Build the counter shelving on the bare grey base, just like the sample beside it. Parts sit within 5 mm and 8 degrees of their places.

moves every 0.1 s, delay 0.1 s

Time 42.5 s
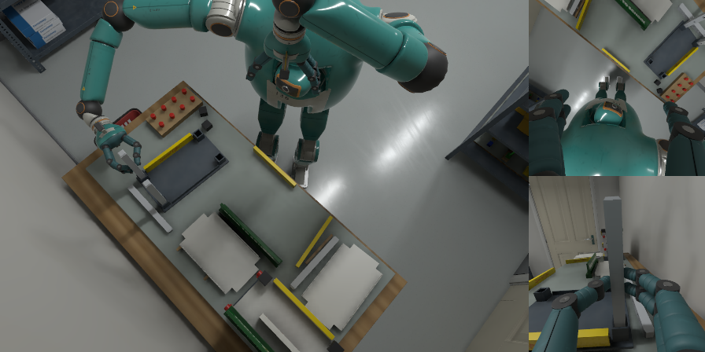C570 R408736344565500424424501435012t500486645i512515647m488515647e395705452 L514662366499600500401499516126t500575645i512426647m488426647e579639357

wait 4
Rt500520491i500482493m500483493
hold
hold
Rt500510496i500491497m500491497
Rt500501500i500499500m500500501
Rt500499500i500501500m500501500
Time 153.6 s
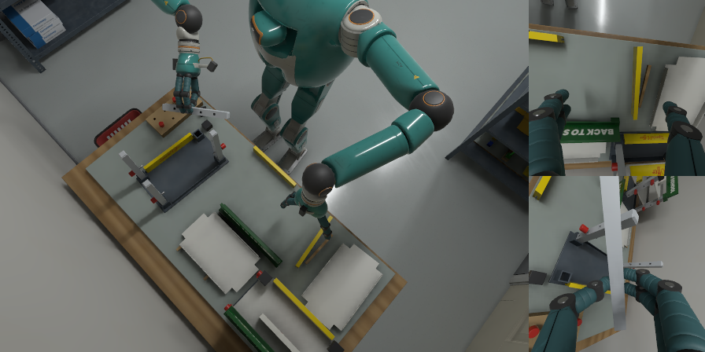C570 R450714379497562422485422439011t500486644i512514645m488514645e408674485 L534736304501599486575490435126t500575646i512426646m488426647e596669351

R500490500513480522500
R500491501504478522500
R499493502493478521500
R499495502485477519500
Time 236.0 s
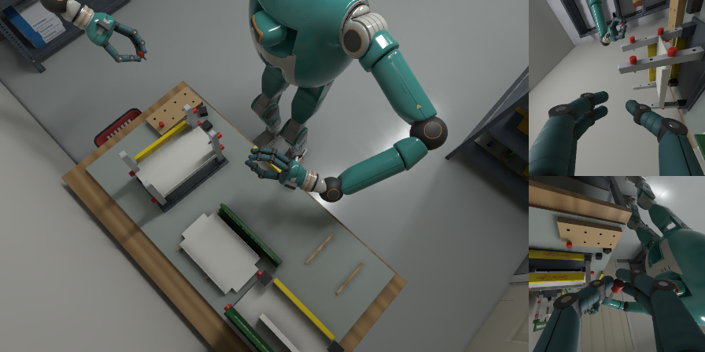C570 R409710423565574486529493596006t500487645i512507644m488513647e406672497 L496718339406477526471594480024t500521646i512480647m488480647e613708357

R488490509483475518500t500505498m500492497
R488491509483475518500t500506498i500499500m500491497
R488491510483475518500t500507498i500498499
R488491510484475518500
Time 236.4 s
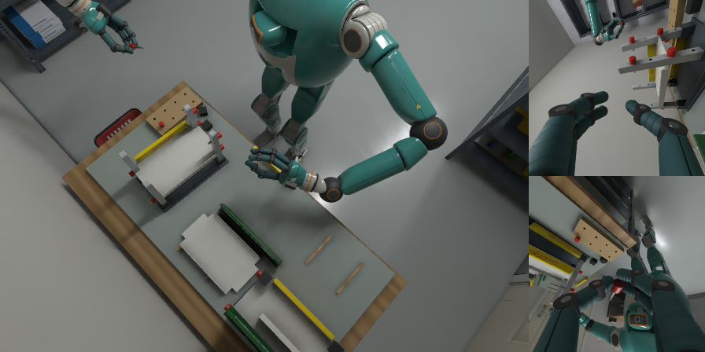C570 R403707427548587487489521597005t500488645i512507645m488513647e407668502 L496718339406477526471594480024t500521646i512480647m488480647e613708357

R488492510485477517500t500505498
R490493509486479515500t500504498i500501500m500492497
R491494508489484511500t500503499i500501501m500493498
R492495507492489508500i500502501
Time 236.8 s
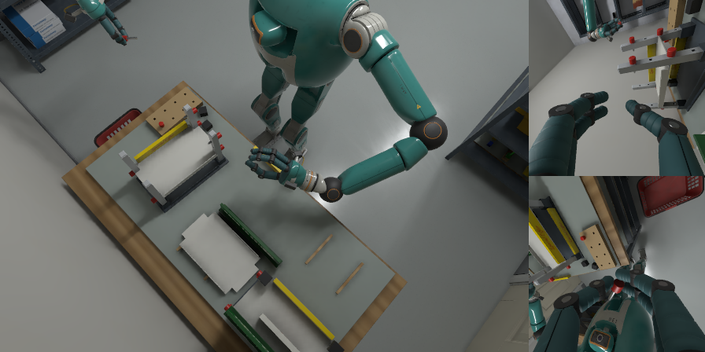C570 R398704431532593481455533583006t500488645i512507644m488514647e407667510 L496718339406477526471594480024t500521646i512480647m488480647e613708357

R495497503m500492497
R498499501t500503499m500493498
R500500500500500500500m500494498
R500500500t500503499i500501500
Rt500502499m500495498 B500500501
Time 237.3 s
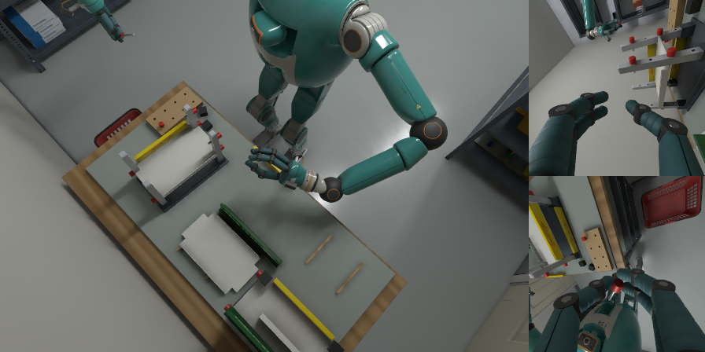C570 R397703432530593479450534580007t500487645i512508645m488513647e407667512 L496718339406477526471594480024t500521646i512480647m488480647e613708357

B502501507
Rm500494498 B507504519
Rt500504499 B512507533
Rt500505498i500499500m500493497 B516510546
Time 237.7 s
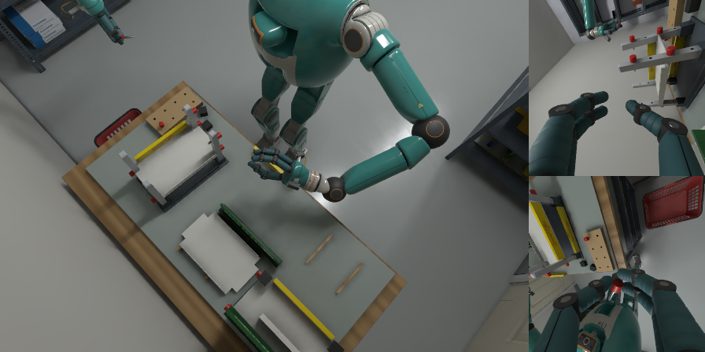C570 R398703425530593479447534578007t500486645i512509645m488513647e405667502 L501718336405477523472594478024t500521646i512480647m488480647e619708359

B519513556
B522515564
B524516571
Rm500493498 B525516574
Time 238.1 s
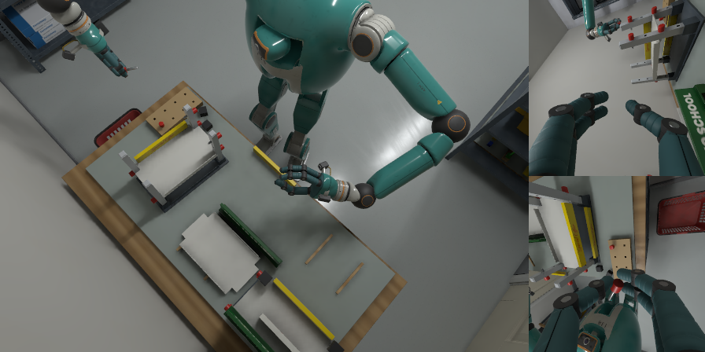C570 R407703391534593485434534567006t500487645i512508645m488513646e400667466 L524718322403477506477594474024t500521646i512480647m488480647e637708366

B525516575
B524516573
B522515568
Rt500504499m500494498 B520514561
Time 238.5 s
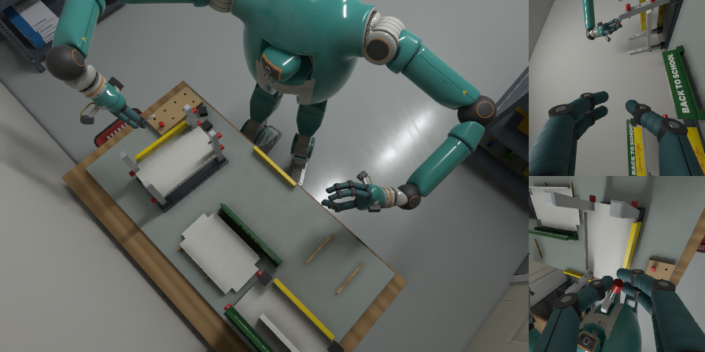C570 R426703352536593493421534551006t500487645i512508645m488513647e403667424 L556718310404477484483594470024t500521646i512480647m488480647e656708379

L500500501 B517511550
B514509539
Rt500503499i500501501 B509506527
Rm500495498 B504502513
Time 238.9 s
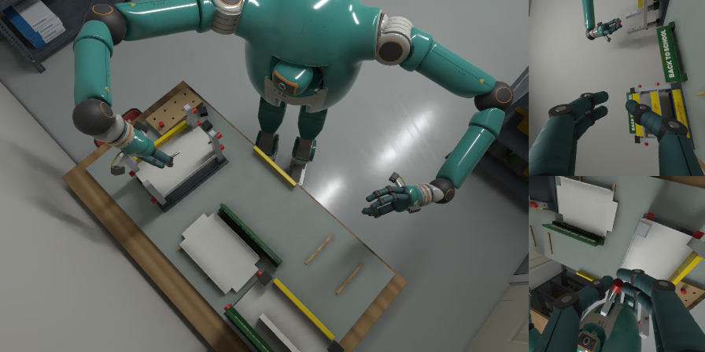C570 R444703330536593499415534539007t500487646i512508645m488513647e409666401 L578718307407477470487594467024t500521646i512480647m488480647e666708387

Rt500502499i500502500
Ri500501500m500496498
Rt500502499i500501500
Rt500503499m500495499
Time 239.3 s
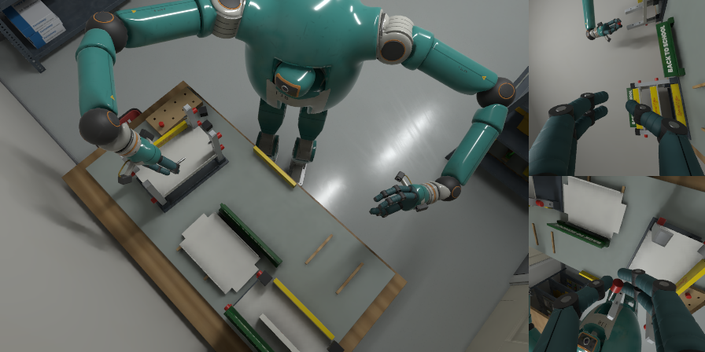C570 R444703329537593499414534538008t500486646i512509646m488513647e409666401 L579718308408477469488594467024t500521646i512480647m488480647e666708388

Rt500505498i500499499m500494498
Rt500506498i500498499m500493498
hold
Rt500505498i500499500
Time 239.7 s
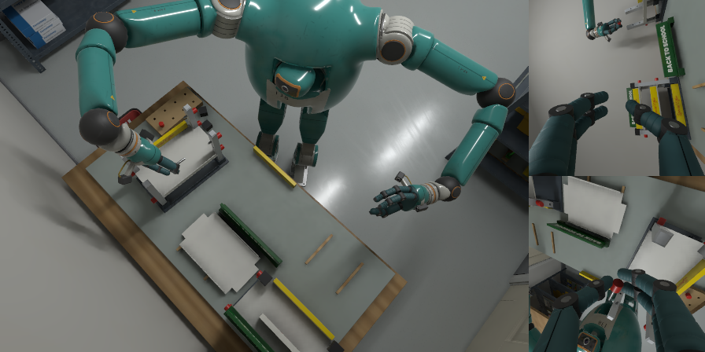C570 R445703329537593499414534538007t500487645i512508645m488513647e409667400 L579718307408477469488594467024t500521646i512480647m488480647e666708388

Rm500494498
hold
R499498495t500503499i500501501
R498496488
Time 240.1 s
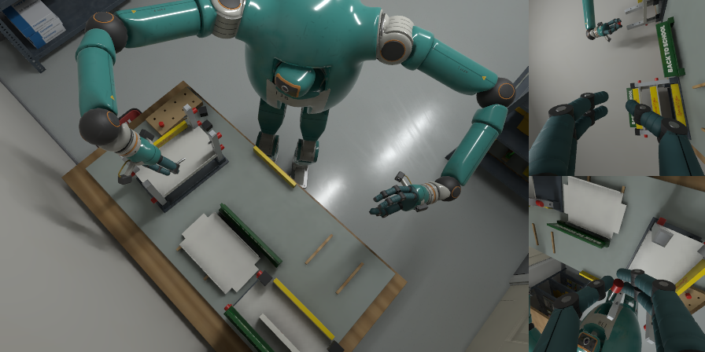C570 R445702328537593499414534538007t500487645i512508645m488513647e409666400 L579718307408477469488594467024t500521646i512480647m488480647e666708388

R494495479m500495498
R489494471t500503499
R479497476t500502499i500501500
R470502487500500499500
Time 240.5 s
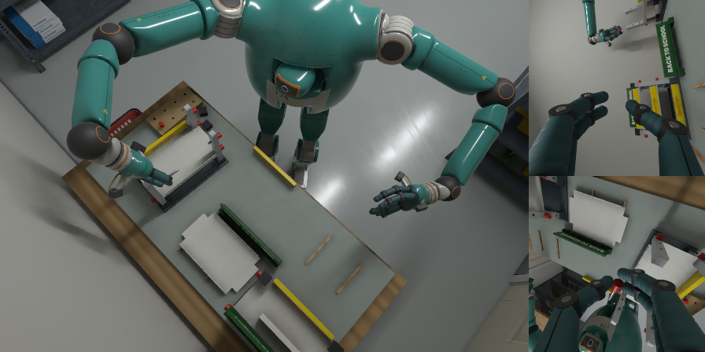C570 R440700318537593499414534538008t500487646i512509646m488513647e415667390 L579718307408477469488594467024t500521646i512480647m488480647e666708388

R462506496
R461509501t500503499
R461511503500500500500t500505498i500499499m500494498
R462513504i500498499
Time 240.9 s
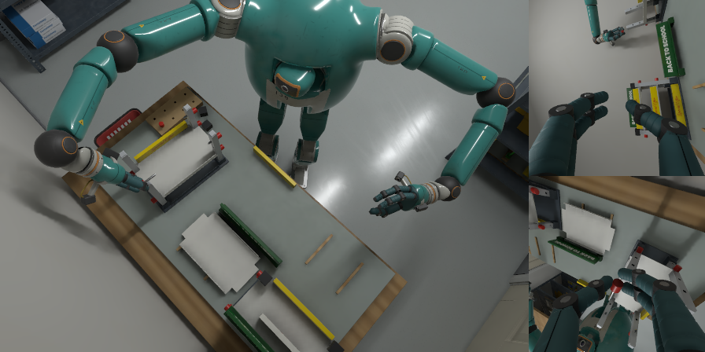C570 R423704317538592499415536538008t500486645i512509646m488513647e416669389 L579718307408477469488594467024t500521646i512480647m488480647e666708388

R464514507
R467516513t500506498i500498500m500493498
R469517518
R471518521
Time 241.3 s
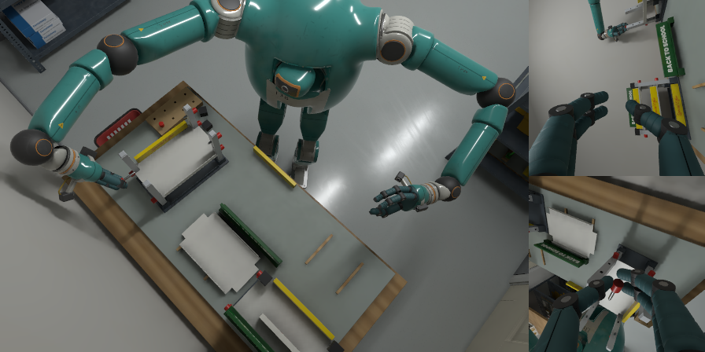C570 R408711323538592499415536538006t500487645i512507645m488513647e413673391 L579718307408477469488594467024t500521646i512480647m488480647e666708388

R475518520499500501500t500504499i500501500m500494498
R480518517t500502499
R485515511i500502500m500495498
R490512505t500501499
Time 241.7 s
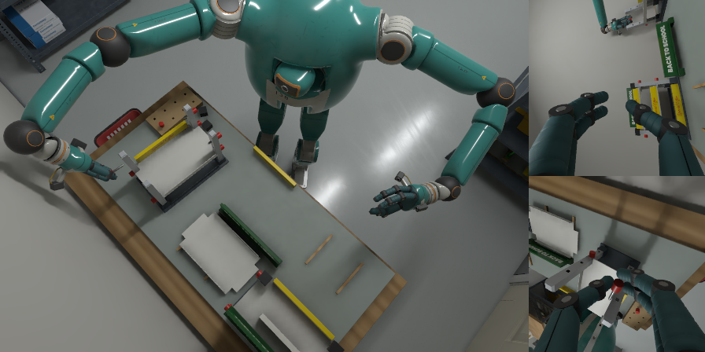C570 R399718330537593498414535538007t500487645i512508645m488513647e407676398 L579718307408477469488594467024t500521646i512480647m488480647e666708388

R495508501t500502499
Rt500504499i500499500m500494498
R500500500t500507497i500498499m500492497
Ri500497499
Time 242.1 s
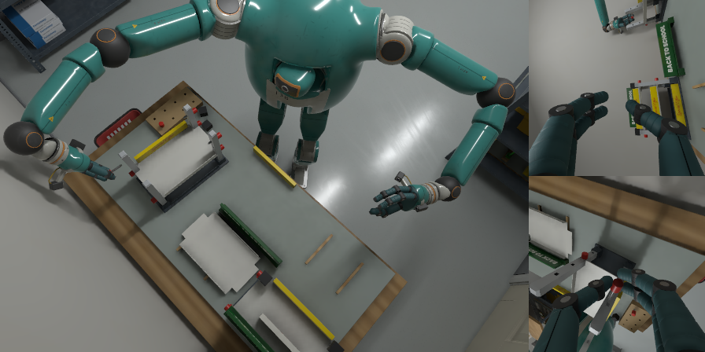C570 R398720330537593498414535538007t500487645i512508645m488513647e407677398 L579718307408477469488594467024t500521646i512480647m488480647e666708388

Rt500506498i500498500
hold
hold
Rt500505498i500501500m500493497
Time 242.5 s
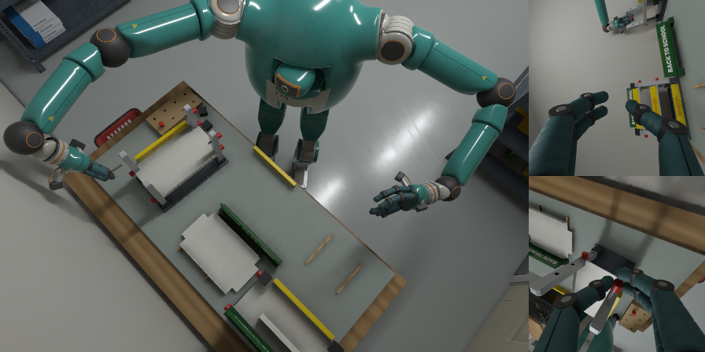C570 R398720330537593498414535538005t500487645i512506645m488513647e407677398 L579718307408477469488594467024t500521646i512480647m488480647e666708388

Rt500504499i500502500m500494498
Rt500503499m500495498
hold
R501500501501499499500t500503499i500501501
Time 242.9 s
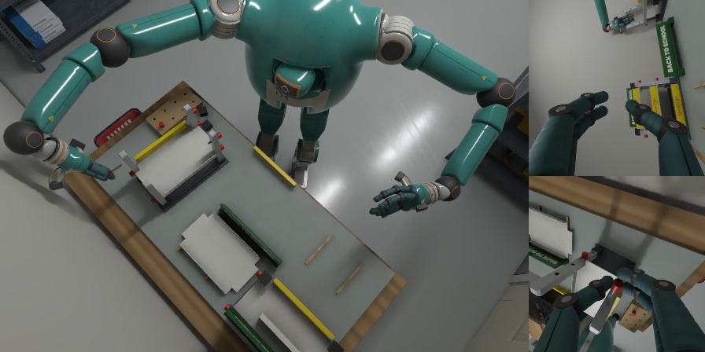C570 R398720330537593498414535538007t500487645i512508645m488513647e407677398 L579718307408477469488594467024t500521646i512480647m488480647e666708388

R502500502501498499500m500494498
R503501502501498499500
R503501503502498498500
R503500503m500495498
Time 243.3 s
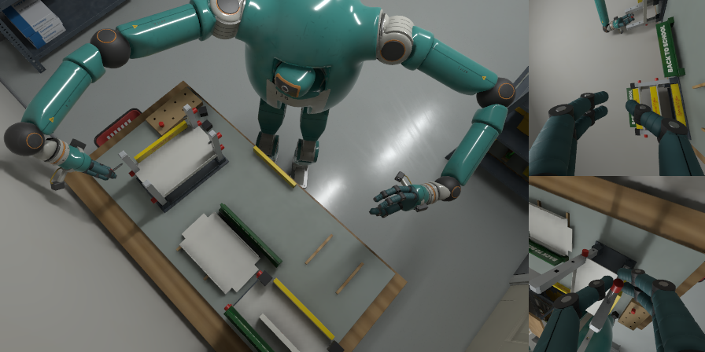C570 R399721331539592501414536536007t500487645i512509646m488513647e407677398 L579718307408477469488594467024t500521646i512480647m488480647e666708388

R504500503
R504500504500499500500t500502499i500501500
R504500504
R504500503
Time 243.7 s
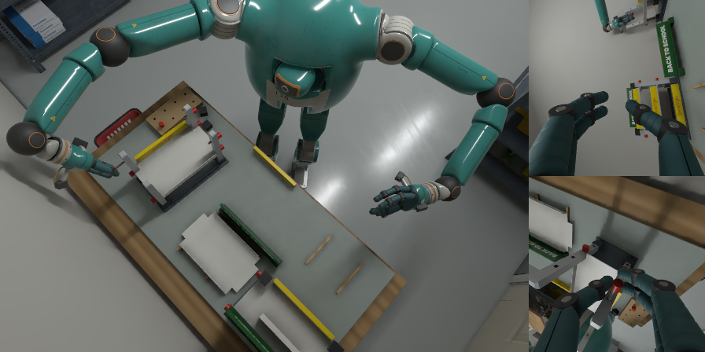C570 R401721333540592502414536535008t500486646i512509646m488513647e406677400 L579718307408477469488594467024t500521646i512480647m488480647e666708388

R504500504t500504499i500499500
R504500504t500505498i500498499m500494498
R504500504
R504500503
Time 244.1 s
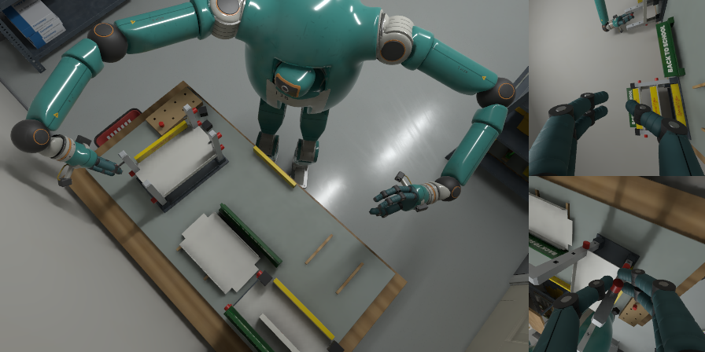C570 R402721334540592502414536535007t500487645i512508645m488513647e405677403 L579718307408477469488594467024t500521646i512480647m488480647e666708388

R504500503
R504500503m500493498
R504500504
R504500504e498495507
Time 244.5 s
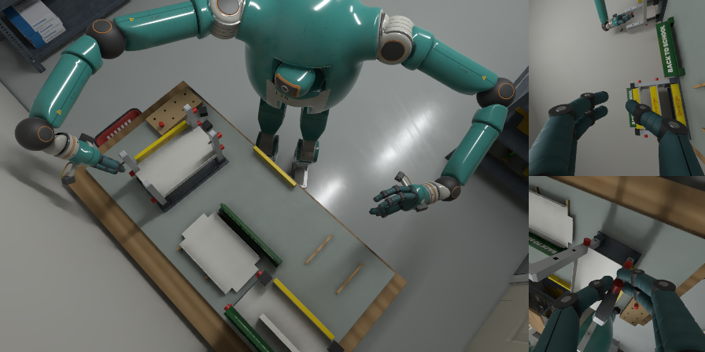C570 R404721336540592502414536535007t500487645i512508645m488513647e403676405 L579718307408477469488594467024t500521646i512480647m488480647e666708388

R504500504
R504500503
R503500504
R503500503
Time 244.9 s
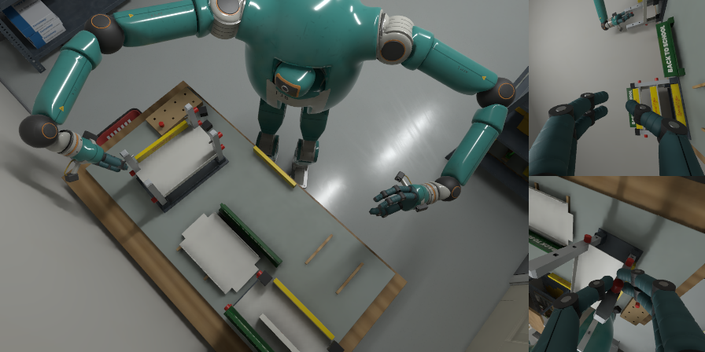C570 R406721337540592502414536535007t500487645i512508645m488513647e403675408 L579718307408477469488594467024t500521646i512480647m488480647e666708388

hold
hold
hold
hold
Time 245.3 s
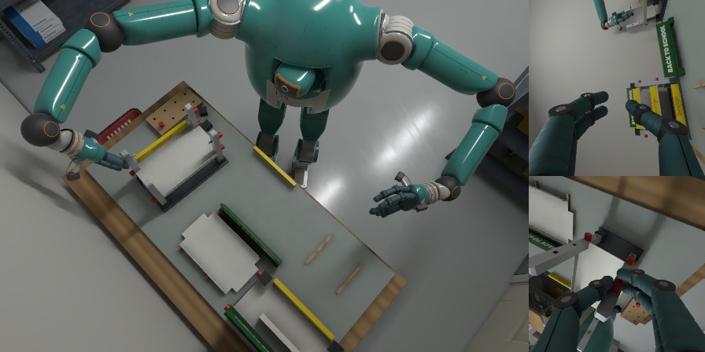C570 R406721338540592502414536535007t500487645i512508645m488513647e402675408 L579718307408477469488594467024t500521646i512480647m488480647e666708388

Rt500503499m500496498
R500500500500501500500t500501500m500499500
Rt500499500i500501500m500501500
R499501500500500500500t500497500i500503500m500502500
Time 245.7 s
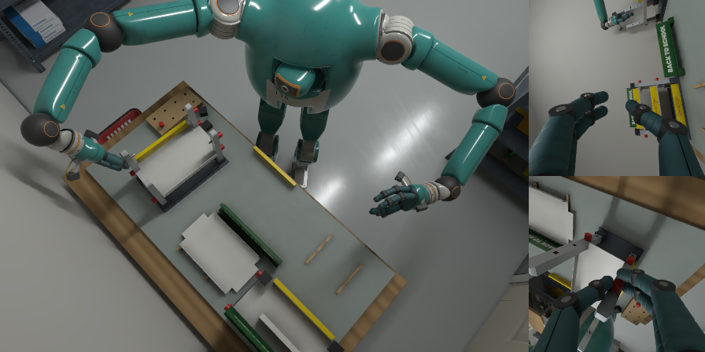C570 R406720338540592502414536536008t500486646i512508645m488514647e402675409 L579718307408477469488594467024t500521646i512480647m488480647e666708388

Rt500496500i500504500m500503500
R500500499t500494500i500507501m500505500
R498497498i500508501
R494493497
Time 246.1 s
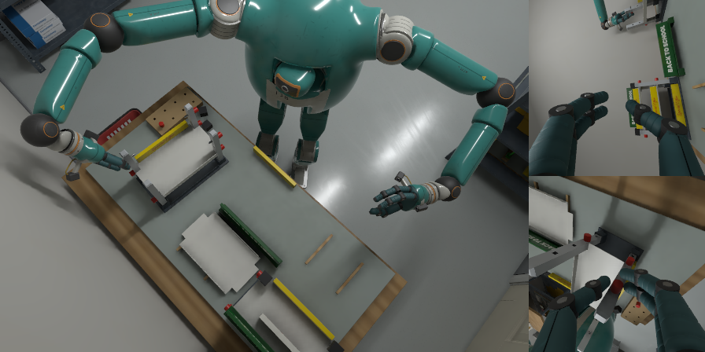C570 R406720337540592502414536536019t500480646i512515646m488518647e403675408 L579718307408477469488594467024t500521646i512480647m488480647e666708388

R489489494i500504501
R485486493500501500500
R483484497501511499500i500502501
R483485503502521499500i500501500
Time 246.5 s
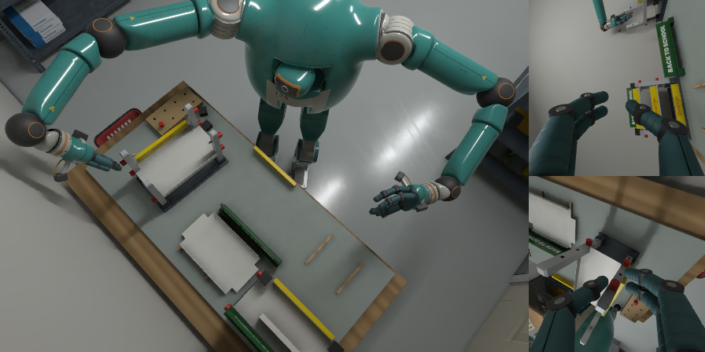C570 R400715335541591500417537542023t500480646i512519647m488520647e405674403 L579718307408477469488594467024t500521646i512480647m488480647e666708388

R486491510507528497500
R492498515512530495500
R496504516516530494500
R498505517518529493500
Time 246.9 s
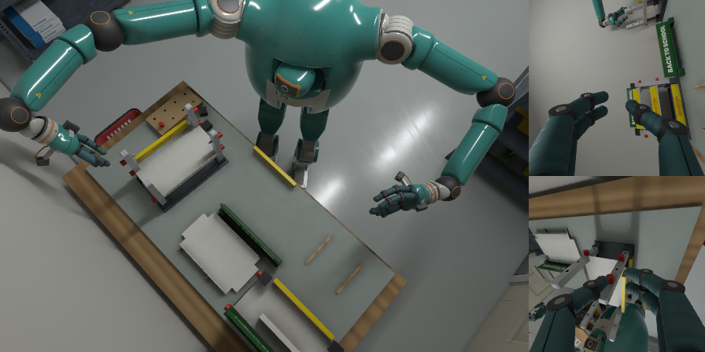C570 R396713341545589496445531578023t500479646i512519646m488520647e403673409 L579718307408477469488594467024t500521646i512480647m488480647e666708388

R500507518519528493500
R501507519519528493500
R502508519520528493500
R502508519521527493500
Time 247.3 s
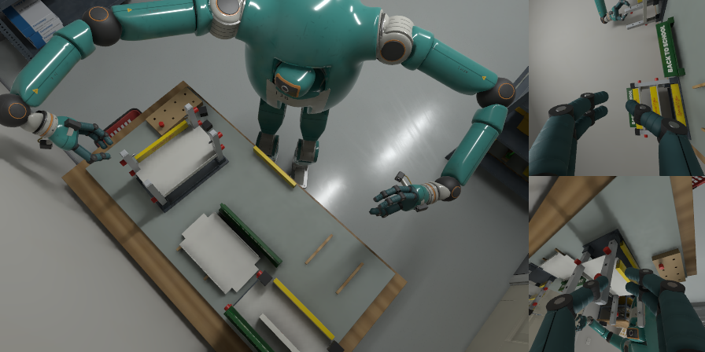C570 R396716349554584500486509599023t500479646i512519646m488520647e400674414 L579718307408477469488594467024t500521646i512480647m488480647e666708388

R503509518522526493500
R503509518523526493500
R504508519523525493500
R504508519524524493500
